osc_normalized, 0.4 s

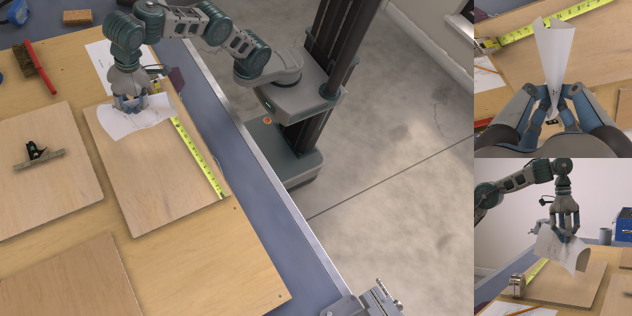R 680 91 215, 10 -3 -99, 86 50 8, 4, tips 0 -11 160, 13 0 160, 0 12 160, -12 0 160. Camera 772 768 1037, -30 -41 -86, -88 47 8

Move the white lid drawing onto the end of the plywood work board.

[-0.010, 0.129, -0.007, 0.065, -0.048, -0.056, 1.00, 0.000, 0.000, 0.000, 0.000, 0.000, 0.000, 0.000, 0.000, 0.000, 0.000, 0.000, 0.000]
